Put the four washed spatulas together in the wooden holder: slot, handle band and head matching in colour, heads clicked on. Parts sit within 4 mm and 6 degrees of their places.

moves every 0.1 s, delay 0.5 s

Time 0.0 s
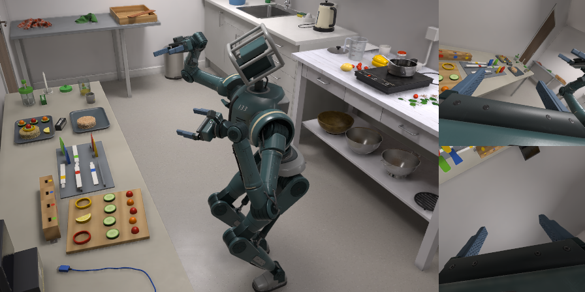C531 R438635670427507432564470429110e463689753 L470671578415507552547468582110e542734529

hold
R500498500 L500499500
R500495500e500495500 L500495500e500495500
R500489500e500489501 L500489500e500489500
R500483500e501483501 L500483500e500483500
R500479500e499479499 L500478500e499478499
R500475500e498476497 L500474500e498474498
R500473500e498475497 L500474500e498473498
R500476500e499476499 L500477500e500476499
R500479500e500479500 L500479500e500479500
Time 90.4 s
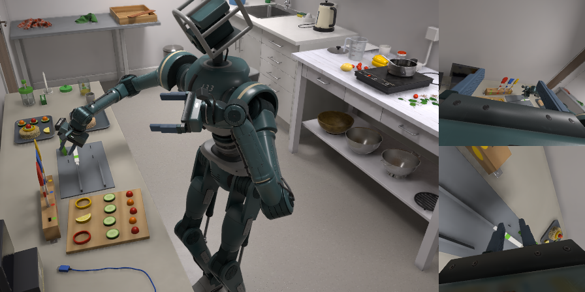C531 R335725612449584516414448500030e401673668 L457620493402507517513468594110e542683474

R500512518515495489500
R501511517515495489500
R501511517514496489500
R500510516513496489500
R500508512511497491500
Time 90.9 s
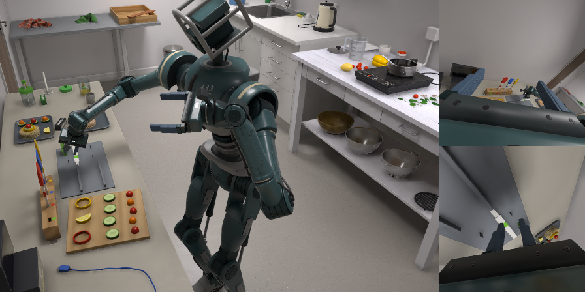C531 R335733623461585534408467477030e399674665 L457620493402507517513468594110e542683474

R501505508508498494500
R500502504504499497500
hold
hold
hold
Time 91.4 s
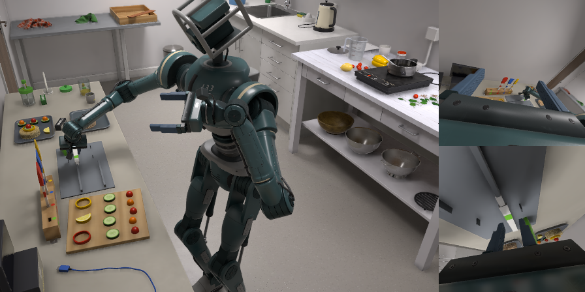C531 R335739632474581553407493464030e397677658 L457620493402507517513468594110e542683474

hold
R500504502
R500509503
R499514505
R498516506
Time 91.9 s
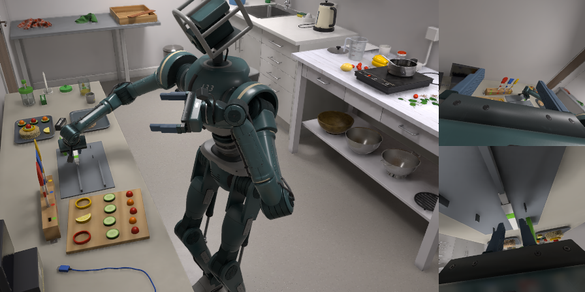C531 R335740634476579557407499463030e396677656 L457620493402507517513468594110e542683474

R498514506
R499509504
R499504502
hold
R500500500
R500500500500500500470
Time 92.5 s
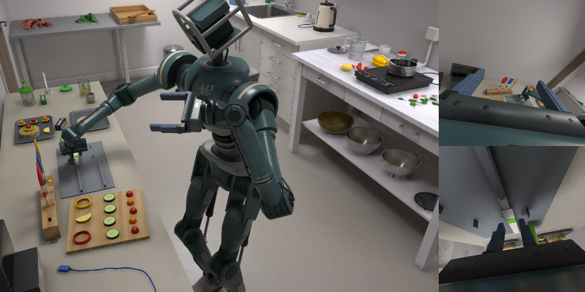C531 R334746636477579557407499463030e397679656 L457620493402507517513468594110e542683474

hold
hold
hold
hold
hold
hold
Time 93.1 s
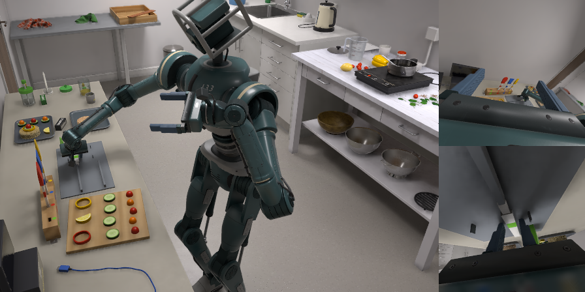C531 R334748637476579557407499463026e397680656 L457620493402507517513468594110e542683474

hold
R500494500
R500487499
R501477498498501502500
R502472495496502504500
R503473490492503507500
R504478484488504510500
R505481482485505511500
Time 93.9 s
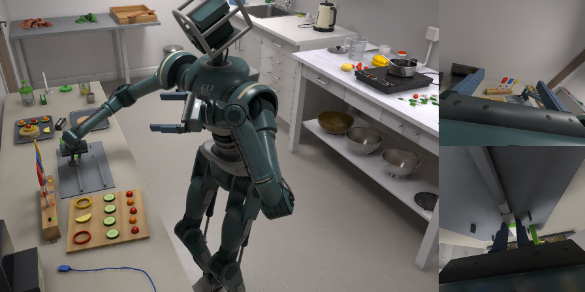C531 R334746637476579557407499463017e397679656 L457620493402507517513468594110e542683474

R505481481485505512500
R505481481485505512500
R505481480485505512500
R506481479484506511500
R507482477484506510500
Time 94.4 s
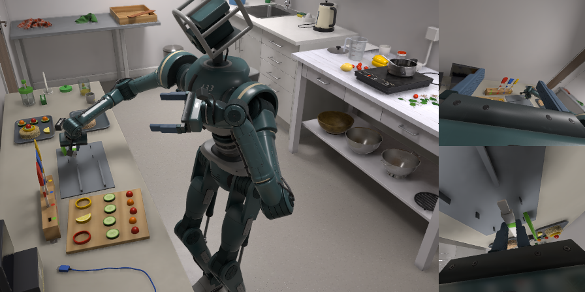C531 R336733632469583547407483469017e399673665 L457620493402507517513468594110e542683474

R508483473484507510500
R509485469484508509500
R512487465484508507500e498505494
R513488462484509506500
R514490458483509504500
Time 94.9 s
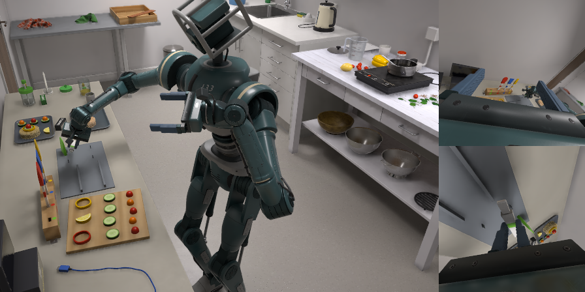C531 R339723621455585527411457487017e401669671 L457620493402507517513468594110e542683474

R516492456483509503500
R517495453483510502500
R517496451483511500500
R517497449483510499500
R516497448483510499500
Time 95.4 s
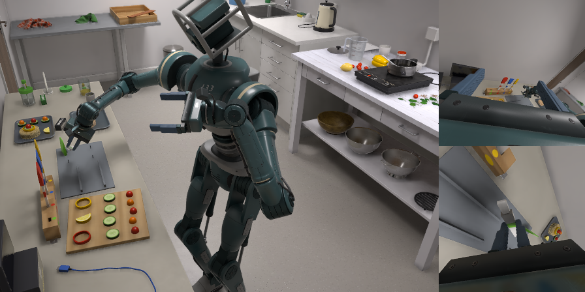C531 R345716603446583509418445514017e400673668 L457620493402507517513468594110e542683474

R514497448484511498500
R511496447484512498500
R508494447485512498500
R506493446485513497500
R502492447486514497500
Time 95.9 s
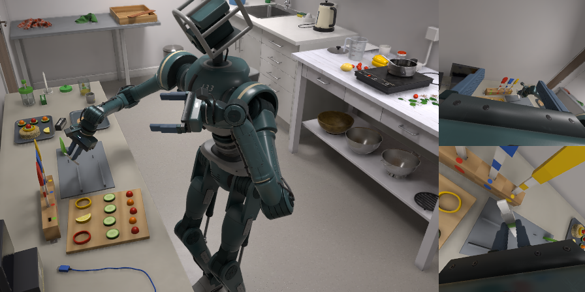C531 R354713578445583493424453545017e400686651 L457620493402507516513468594110e542683474

R500492448486514497500
R497490448487514496500
R494490450487514496500
R492490454489513497500
R492491462491511497500
